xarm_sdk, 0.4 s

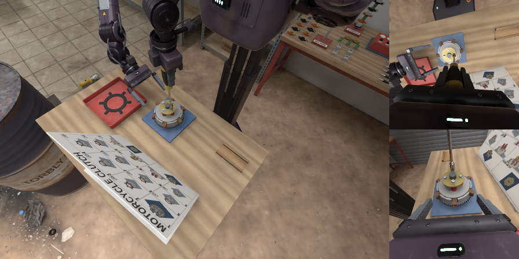R 340 -179 937, 0 84 -54, 100 0 0, 110. L 339 -67 1111, 1 0 -100, 29 96 0, 29. Base. Camera 611 255 1539, -38 -28 -88, -65 76 4
right.set_servo_cartesian([340.3, -178.6, 936.6, 179.9, -57.3, 90.0])
right.set_gripper_position(846)
left.set_servo_cartesian([338.9, -67.4, 1111.4, -179.9, 0.4, 163.2])
left.set_gripper_position(225)
base.move(0.0, 0.0, 0.0)

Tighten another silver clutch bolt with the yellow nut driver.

right.set_servo_cartesian([340.4, -178.6, 936.7, 180.0, -57.3, 89.9])
left.set_servo_cartesian([339.5, -69.7, 1111.3, -179.6, 0.3, 214.5])
left.set_gripper_position(2)
base.move(0.0, 0.1, 0.0)
